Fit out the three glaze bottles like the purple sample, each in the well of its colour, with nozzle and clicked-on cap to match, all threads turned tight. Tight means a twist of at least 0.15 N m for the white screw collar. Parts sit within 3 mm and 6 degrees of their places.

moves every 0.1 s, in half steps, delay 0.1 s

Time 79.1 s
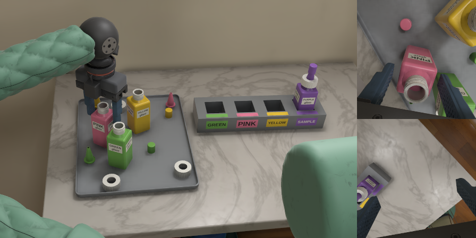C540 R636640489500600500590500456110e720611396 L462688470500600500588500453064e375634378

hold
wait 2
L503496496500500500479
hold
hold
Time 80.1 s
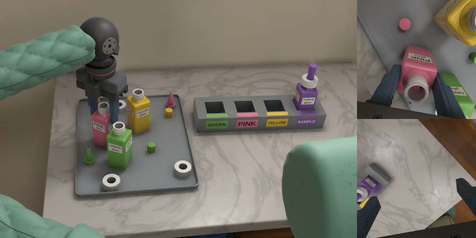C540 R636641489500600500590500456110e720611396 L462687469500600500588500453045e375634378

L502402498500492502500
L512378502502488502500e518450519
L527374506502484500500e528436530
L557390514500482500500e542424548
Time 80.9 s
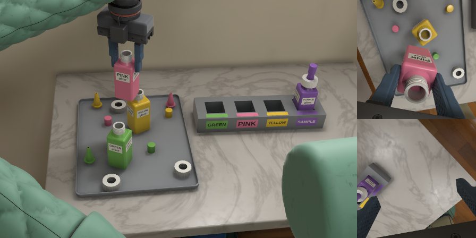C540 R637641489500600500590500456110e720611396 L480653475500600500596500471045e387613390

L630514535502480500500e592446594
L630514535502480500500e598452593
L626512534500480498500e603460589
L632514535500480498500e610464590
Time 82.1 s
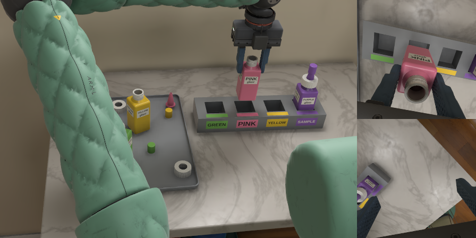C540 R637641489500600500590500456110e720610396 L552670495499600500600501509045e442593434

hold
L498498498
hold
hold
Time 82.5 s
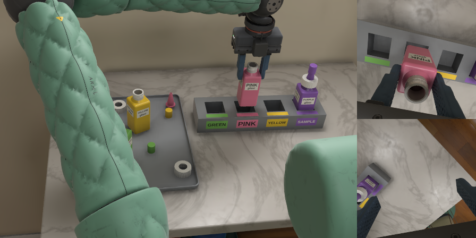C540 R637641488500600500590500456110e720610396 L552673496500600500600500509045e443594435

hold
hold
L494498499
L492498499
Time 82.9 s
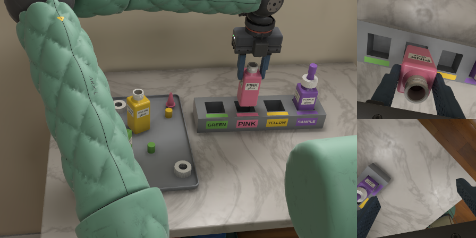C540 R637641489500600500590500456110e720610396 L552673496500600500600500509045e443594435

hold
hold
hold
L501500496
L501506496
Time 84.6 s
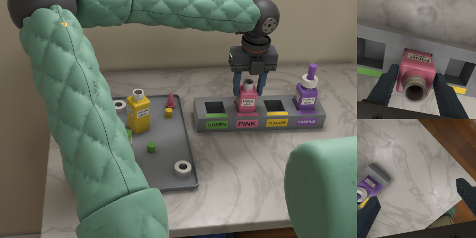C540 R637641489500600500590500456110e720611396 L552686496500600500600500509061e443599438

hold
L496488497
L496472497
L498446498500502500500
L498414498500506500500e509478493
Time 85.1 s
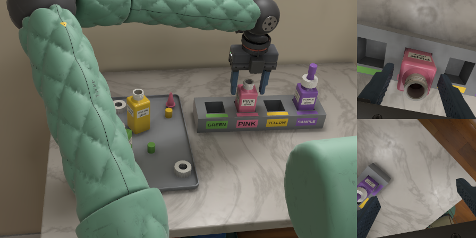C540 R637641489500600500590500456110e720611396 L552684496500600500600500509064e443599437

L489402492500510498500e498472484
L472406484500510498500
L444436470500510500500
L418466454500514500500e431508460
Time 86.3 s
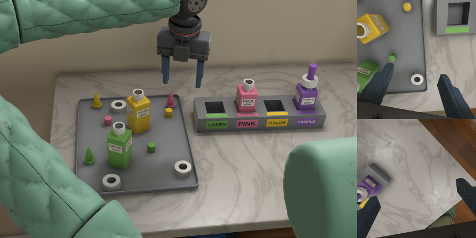C540 R637641489500600500590500456110e720611396 L505662470501600500598499481064e398605402

L390504436498516502500e425570417
L397506441500514500500e435572418
L414520450500512500500
L442538466500508502500
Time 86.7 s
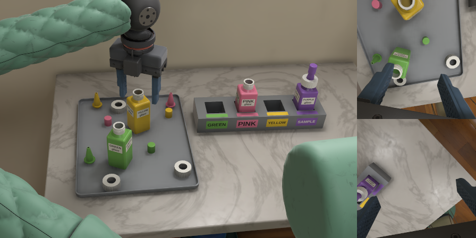C540 R636641489500600500590500456110e720611397 L482664457501600501595500469064e380621381

L467546479498506502500
L489536492
L499520496500502502500
hold
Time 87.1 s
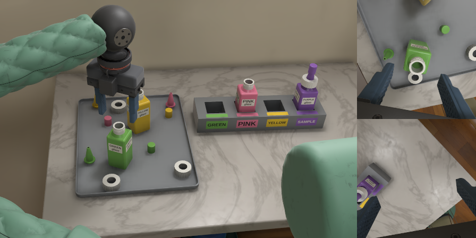C540 R637641489500600500590500456110e720611397 L473672452501600500594499465064e374631374

hold
hold
hold
hold
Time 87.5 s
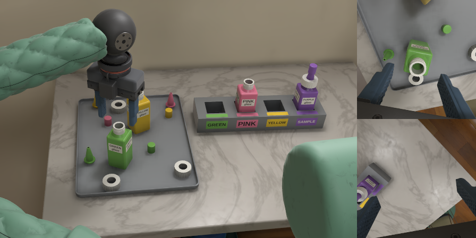C540 R636640489500600500590500456110e720611397 L473673452500600500594500465064e374632373

hold
L506496499
L508496499
hold
hold
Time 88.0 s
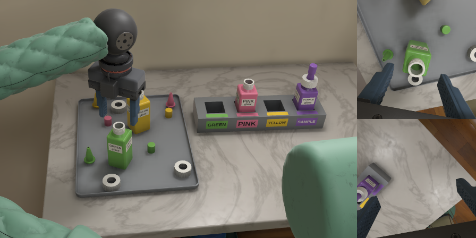C540 R636641489500600500590500456110e720611397 L473673452500600500594500465064e375631374

hold
L501512496
L503530496500498500500
L502550498500496500500
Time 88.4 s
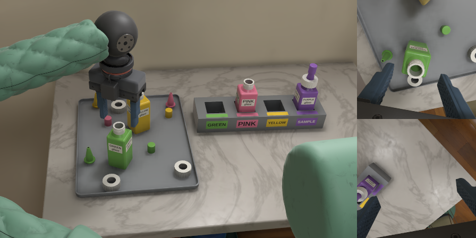C540 R636640489500600500590500456110e720611397 L473676452500600500594500465064e375631374

L502558498e501508508
L501550496
L501530496
L502512498
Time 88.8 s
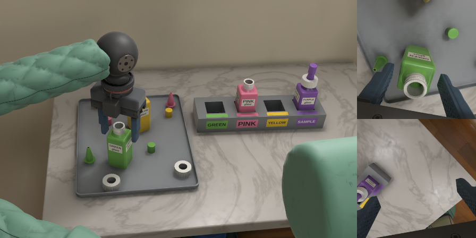C540 R636641489500600500590500456110e720611397 L473687452500600500594500466064e374634374

L502502498
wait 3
L500496498500500500478
hold
hold
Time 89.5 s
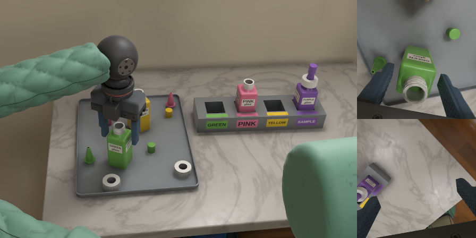C540 R636641489500600500590500456110e720611397 L473688452500600500594500466064e374635374

hold
L502494498
L504480499
L510462503500498500500
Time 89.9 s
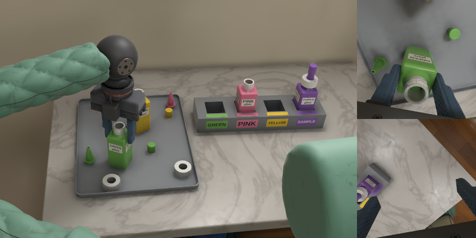C540 R636641489500600500590500456110e720611397 L473688452500600500594500466045e374635374

L530444518500492500500
L556436534500488500500e543430567
L583448556502484500500e566410592
L599468569502480500500e582412607
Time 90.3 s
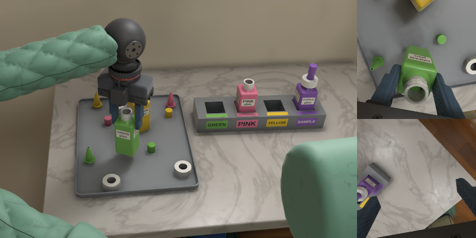C540 R636640488501600500590500456110e720611396 L479678456500600500596500471045e378627381

L608478576500478500500e593420614
L610478576500476500500e599430611
L609478574502476500500e605440604
L609476574502476500500e609448600
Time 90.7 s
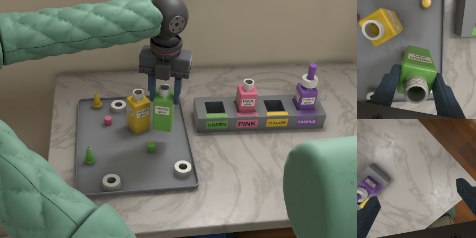C540 R637641489500600500590500456110e720610397 L501673472500600499599500487045e396610402

L607478574502478498500e610458592
L599482569500480498500e605468584
L583496556502484500500e591482569
L561508541502488500500e569498556
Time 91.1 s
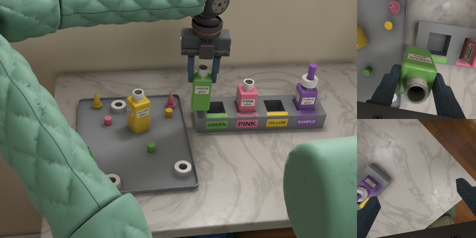C540 R637641489500600500590500456110e720610396 L523670488500600499600500503045e417599420

L529518520502492498500e539510536
L509520507500496498500e521512523
L498512500
hold
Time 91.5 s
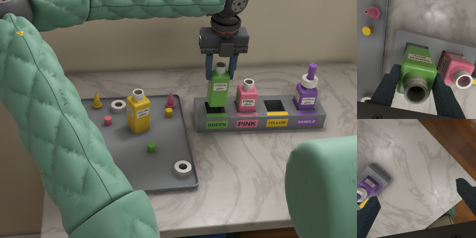C540 R637641489500600500590500456110e720610396 L532673494500600500600500509045e426599427

hold
hold
hold
hold
L496496497
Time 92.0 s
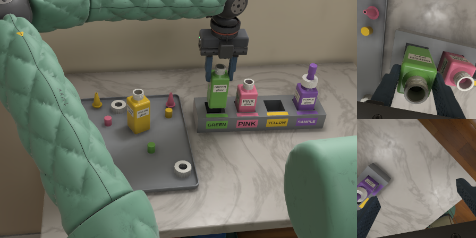C540 R637641489500600500590500456110e720610396 L532674494500600500600500509045e426599427

hold
L496496497
hold
hold
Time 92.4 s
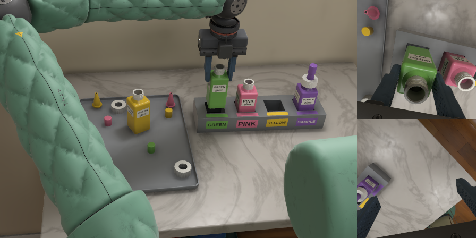C540 R637641489500600500590500456110e720610396 L532674494500600500600500509045e426599427

L501500496
L501506496
L498522498
L498534498
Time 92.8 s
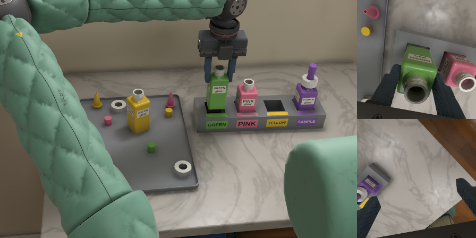C540 R637641489500600500590500456110e720610396 L532675494500600500600500509045e426599427

L498538498
L498532498e512516518
L498524498e512514516
L501516496e510512514
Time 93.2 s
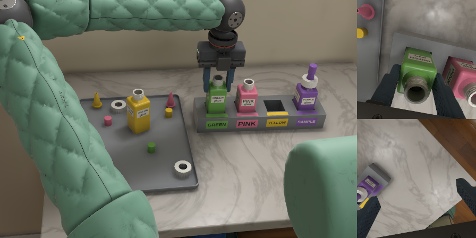C540 R637641489500600500590500456110e720610396 L531683494500600500600500509045e425603429

L501508496
hold
hold
hold
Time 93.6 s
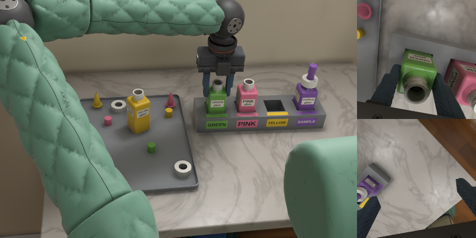C540 R637641489500600500590500456110e720610396 L532686494500600500600500509045e426603429

L498498498500500500519
hold
hold
L500498498
L500490498
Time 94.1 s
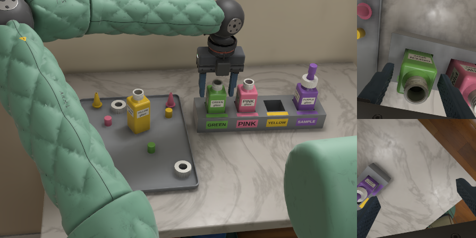C540 R637641489500600500590500456110e720610396 L532686494500600500600500509064e425603429

L500474498
L498446498500496500500
L498414498500488500500e511470491
L488402496500482500500e504464482
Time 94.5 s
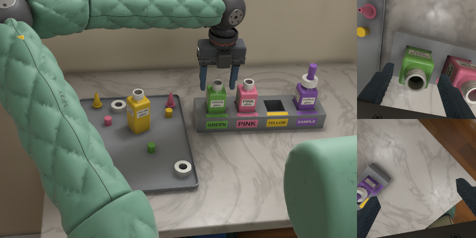C540 R637641489500600500590500456110e720610396 L532679494500600500599500512064e425602428

L471410492500482500500e491474477
L439438485500480500500e466492467
L406470481500476500500e440510455
L382496475500474500500e425526447
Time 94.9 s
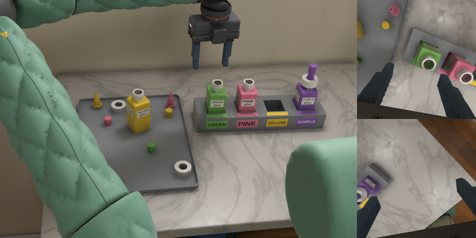C540 R637641488500600500590500456110e720611396 L523663492500600500597500526064e421595421

L372506474500472500500e420536440
L375508472500474500500e422540438
L382510475500476500500e429542442
L400518478500478502500e439554457
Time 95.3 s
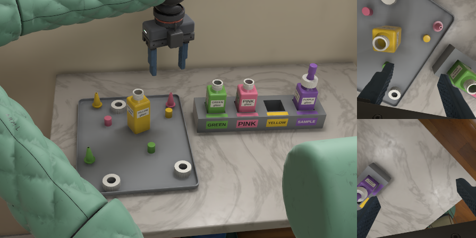C540 R636640488500600500590500456110e720611396 L497664487501600500590499544064e402602406

L422532483500482502500e451568475
L455536488500490502500e473552492
L481532493500494500500e492526503
L498520498
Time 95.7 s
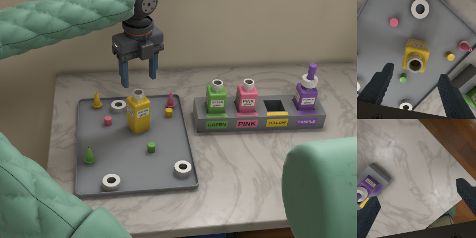C540 R636641489500600500590500456110e720611396 L482671484500600500584500554064e390614397

hold
L503498496
hold
hold
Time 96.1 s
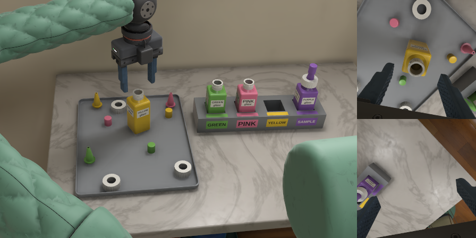C540 R637641489500600500590500456110e720610396 L482673484500600500584500554064e390615396

hold
hold
L504496499
hold
hold
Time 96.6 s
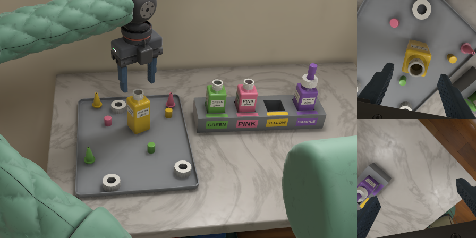C540 R636641489500600500590500456110e720610396 L482674484500600500584500554064e390615396

L503496496
hold
L502498498
L502510498
L502528498
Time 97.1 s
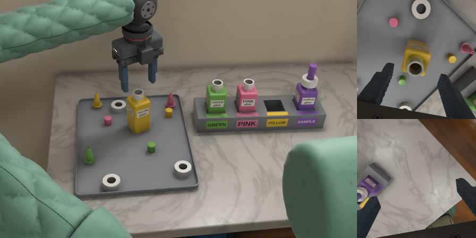C540 R636640489500600500590500456110e720610396 L482674484500600500584500554064e390615397

L502548498
L500560498
L501550496e508512517
L501532496
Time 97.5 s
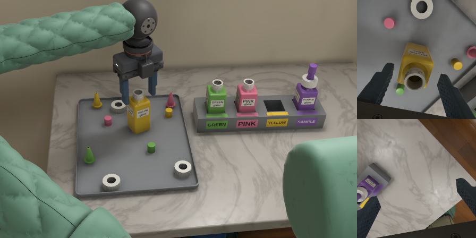C540 R636641489500600500590500456110e720610396 L482685484500600500584500554064e389619398

L503510496
hold
L502496498
hold
L502496498500500500478
